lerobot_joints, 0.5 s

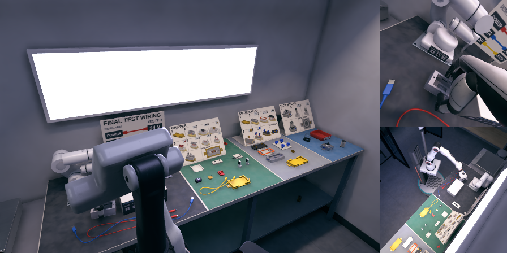R joints -1 17 118 -64 26 75, 647 -42 30, 0 -1 -100, 86 -51 1, 32, tips 23 29 159, 23 102 159, 9 64 89, -15 61 79, -31 60 72. Torso joints 483. Base. Camera -249 291 921, 59 -68 -42, -75 -66 2
{"j1.pos": -1.1, "j2.pos": 16.7, "j3.pos": 117.8, "j4.pos": -64.4, "j5.pos": 26.0, "j6.pos": 75.3, "grip.pos": 24, "thumb_x.pos": 22.8, "thumb_y.pos": 29.5, "thumb_z.pos": 158.9, "index_x.pos": 22.7, "index_y.pos": 102.3, "index_z.pos": 159.0, "middle_x.pos": 9.1, "middle_y.pos": 63.6, "middle_z.pos": 89.4, "ring_x.pos": -14.7, "ring_y.pos": 61.3, "ring_z.pos": 79.1, "little_x.pos": -31.3, "little_y.pos": 59.7, "little_z.pos": 71.9, "t1.pos": 482.9, "forward.pos": 0.0, "left.pos": 0.0, "turn_left.pos": 0.0}

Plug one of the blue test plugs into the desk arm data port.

{"j1.pos": -1.2, "j2.pos": 16.8, "j3.pos": 117.6, "j4.pos": -63.8, "j5.pos": 26.1, "j6.pos": 74.6, "grip.pos": 27, "thumb_x.pos": 22.1, "thumb_y.pos": 25.2, "thumb_z.pos": 167.3, "index_x.pos": 21.4, "index_y.pos": 106.9, "index_z.pos": 168.9, "middle_x.pos": 9.1, "middle_y.pos": 63.1, "middle_z.pos": 89.7, "ring_x.pos": -14.5, "ring_y.pos": 60.9, "ring_z.pos": 80.3, "little_x.pos": -30.4, "little_y.pos": 59.3, "little_z.pos": 72.4, "t1.pos": 482.9, "forward.pos": -0.1, "left.pos": 0.0, "turn_left.pos": 0.0}
